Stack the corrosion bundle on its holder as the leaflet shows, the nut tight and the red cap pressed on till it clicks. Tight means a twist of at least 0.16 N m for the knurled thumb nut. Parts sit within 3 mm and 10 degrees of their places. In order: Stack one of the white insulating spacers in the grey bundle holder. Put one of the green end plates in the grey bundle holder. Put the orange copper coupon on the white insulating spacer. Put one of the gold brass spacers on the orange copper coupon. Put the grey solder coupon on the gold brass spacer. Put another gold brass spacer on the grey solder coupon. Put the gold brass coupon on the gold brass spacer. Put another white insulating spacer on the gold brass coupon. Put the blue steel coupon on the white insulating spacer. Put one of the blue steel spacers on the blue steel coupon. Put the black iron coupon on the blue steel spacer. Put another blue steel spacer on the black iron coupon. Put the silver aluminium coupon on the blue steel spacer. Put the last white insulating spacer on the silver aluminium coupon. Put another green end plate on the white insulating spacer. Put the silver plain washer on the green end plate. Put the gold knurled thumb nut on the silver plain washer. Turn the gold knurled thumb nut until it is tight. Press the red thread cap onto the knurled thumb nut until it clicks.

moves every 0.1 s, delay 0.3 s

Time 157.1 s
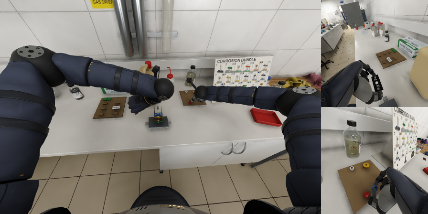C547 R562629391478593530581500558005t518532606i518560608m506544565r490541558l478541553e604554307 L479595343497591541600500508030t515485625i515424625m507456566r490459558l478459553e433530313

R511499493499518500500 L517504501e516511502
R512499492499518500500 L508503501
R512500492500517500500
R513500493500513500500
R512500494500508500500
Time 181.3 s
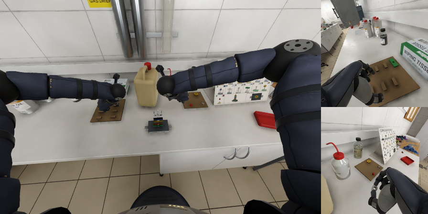C547 R521598360485592536592500538005t518532607i518559608m506544566r490542559l478541553e576526315 L424617366497592539600500509039t515490624i515416625m507456574r490460566l479461560e400538302

R468501468498512500500e456492496 L471512529
R475503476498507500500e468500498 L480512521
R484504484t498502499m500500499e485512503 L490510514
R492503492499501501500i501495498e495513504 L498506508
Rt499501499i501496498m500500501r500500501
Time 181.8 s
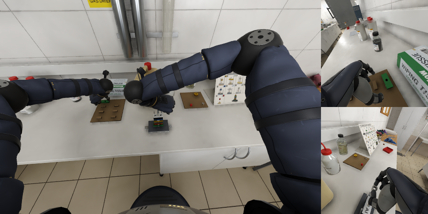C547 R505595341497592538600500510005t518532607i518559608m506544566r490542559l478541553e553522315 L403623384497592539600500509039t515490624i515416625m507456574r490460566l479461560e400545303

Rl501499501 L501500500500500500500
hold
Rm500499501r500500501
hold
hold
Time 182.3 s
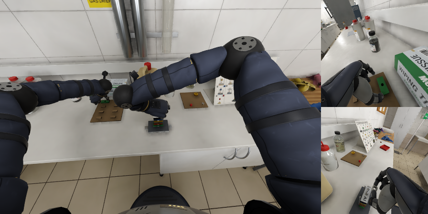C547 R500596336497593537600500507005t517532607i518560609m506544567r490542559l478541554e548526316 L400626388497592539600500509039t515490624i515416625m507456574r490460566l479461560e401548304

L501499500
hold
hold
L501499500
hold
hold
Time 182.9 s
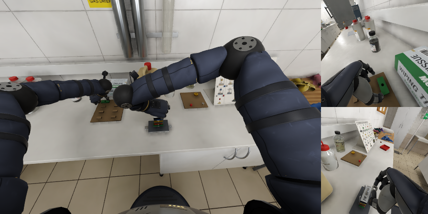C547 R500596336497593537600500507004t517532607i518560609m506544568r490542560l479540554e549526316 L400626388497592539600500509039t515490624i515416625m507456574r490460566l479461560e401548304

hold
R499500505e500503501 L500503505
R498499509e501509503 L499506509500501500500
R498500510e500510503 L500508510
R498502508e500510503 L500509508
R499503505 L500509506t500501500
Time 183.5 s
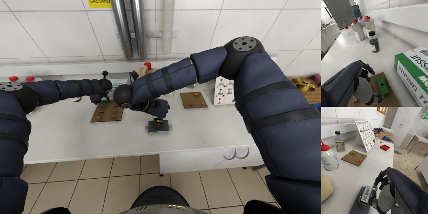C547 R500596337497593537600500507004t517532607i518560609m506544568r490542560l479540554e549527317 L401626389497592539600500509039t515490624i515416625m507456574r490460566l479461560e402549305

R500503502 L500508503
R500503501 L501506501
R500504500 L500504500t500496500i500504500
R500505500e499506501 Lt500495500i500505500
R500506500e500509502 Li500505500
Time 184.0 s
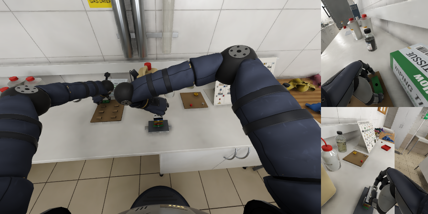C547 R499598341497593537600500507004t517532607i518560609m506544568r490542560l479540554e549531318 L400631393497592539600500508040t515491624i515416625m507456574r490460566l479461560e406553307

R500507500e500509502 Lt500496500i500505500
R500509499e500509502 Lt500498500i500502500
R500513499e500515503 Lt501495500i501506500m500500498r500500498l500499498
R500517500e500517503 Lm500500497r500500497l501500497
R500517501e499515502 Lt500493499i500507499m500500497l501500497
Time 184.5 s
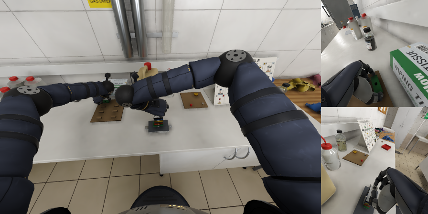C547 R499600341497593537600500507004t517532607i518560609m506544568r490542560l479540554e549534318 L400632393497592539600500508033t515487624i515421625m507456574r490460566l479461560e406553307

R500514500e500515502 Lt500493499i500507499m500500497r500500497l501500497
R500510500 Lt500494499i500506499m500500497r500500497
R500506500i500497498 Lt500495500m500500497r500500497l500500498
Rt500501500i500499500 Lm500500497r500499498l500499498
Rt500499500i500501500 Lm500500497
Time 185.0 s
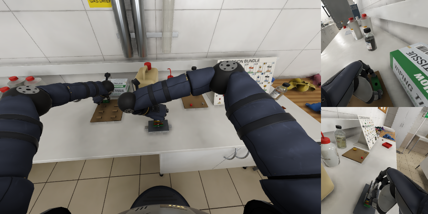C547 R499609341497593537600500507004t517532607i518560609m506544568r490542560l479540554e549543320 L400632393497592539600500508025t516482624i515426625m507456570r490460562l479461556e406553307

Rt500497501i500502500 Lr499499499l500499499
Rt500496500i500503500
Rt500495501i500504500
Rt500496499i499507499m500500503r500500502l500500502 Lr500499499
Rm500500505l500499503
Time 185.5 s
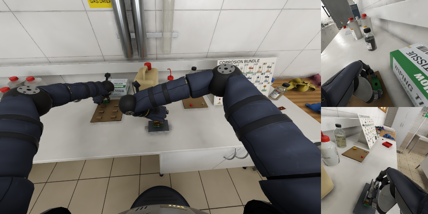C547 R499610341497593537600500507007t517530607i518561609m506544568r490542560l479540554e549543320 L400632393497592539600500508025t516481624i515426625m507456565r490459559l479460554e406553307

Rm500500505r500500503
Rl500499503
Rm500500502r500500502
Rr500500502
hold
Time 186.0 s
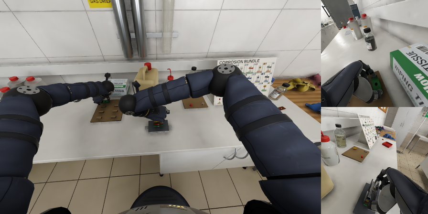C547 R499610341497593537600500507016t517525606i517569608m506543572r490541562l479539557e549543320 L400632393497592539600500508025t516481624i515426625m507456565r490458558l479459553e406553307

Rr500499501
hold
R500500499r500499501
R501499493 L500497500
R502498486i500499500 L502492499
R507498480t500503499i500497499m500500499r500500499e503489499 L507482495
R514499477499500500500t500501500i500499500m500501500r499500500e503477497 L514475488
R525502484m500500501e511471496 L524471479
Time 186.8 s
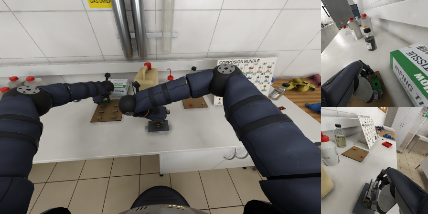C547 R499610339497593537600500507016t517525606i517569608m506543574r490540566l478539559e549543320 L400631393497592539600500508025t516481624i515427625m507456565r490458558l479459553e406553307

R536505495498500499500m500500501e521473496 L532472472
R543508508497500499500e533484498 L537474470
R546509518496500500500e541494498 L538476469
R546510525496500500500 L539478468
R544509527496500499500 L540479467
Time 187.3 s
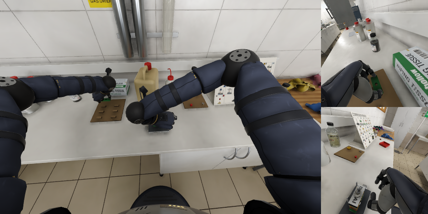C547 R510610332498593537600500507014t517526606i517568608m506543574r490540566l478539559e555532319 L410619385497592539600500508025t516481624i515427625m507456565r490458558l479459553e402543304

R542509529496500499500 L540480467
R541509530496500500500e536508494 L540480466
R541509531497500500500e533509493 L540480466
R541509531497500499500 L540481467
R540509532497500499500 L541482468e524480507
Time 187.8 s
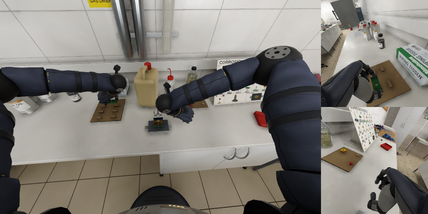C547 R534615344498596529600500508014t517526606i517568608m506543574r490540566l478539559e576531316 L431607367497592539600500508025t516481624i515427625m507456565r490458558l479459553e402534302

R540509532497500500500 L542482468e532472507
R540510532497499500500 L543483469e538468505
R540511532497499500500e518518495 L545484471e537479506
R538511533498500500500e514521497 L548486474e537493509
R537513532498500499500 L550489477
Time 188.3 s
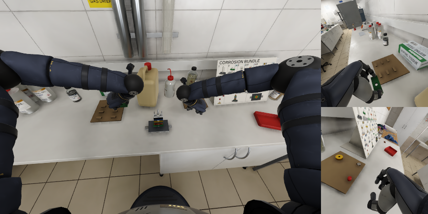C547 R556621361498597523600500508014t517526606i517568608m506543574r490540566l478539559e590535313 L453597349497592539600500508025t516481624i515427625m507456565r490458558l479459553e413524305

R531513528499500499500 L551493482
R524513523499500500500 L551496487
R515512516 L548500492
R507510509 L541503497500500500500
R501505504 L529504501e526513505
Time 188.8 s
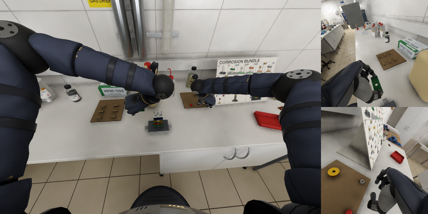C547 R576627378499598517600500508014t517526606i517568608m506543574r490540566l478539559e596544312 L478589336497592539600500508025t516481624i515427625m507456565r490458558l479459553e434518309

R499501501 L518503502e513517506
R499500500 L508502501
hold
L500500500
hold
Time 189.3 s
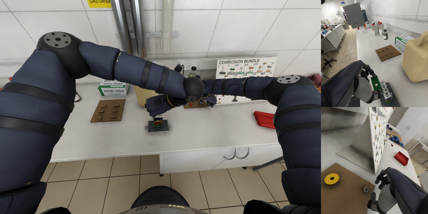C547 R580632383498599517600500509014t517526606i517568608m506543574r490540566l478539559e594548313 L497591335496592539600500509025t516481624i515427625m507456565r490458558l479459553e451524312

hold
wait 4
L499500500
hold
hold
hold
